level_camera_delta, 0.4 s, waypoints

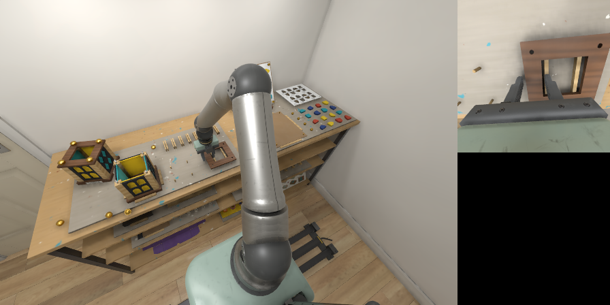R -106 689 558, 0 100 0, 90 0 43, 42. Base. Camera 727, 0 76 65, 100 0 0

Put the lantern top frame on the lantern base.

R500493500500500500479 B500500500
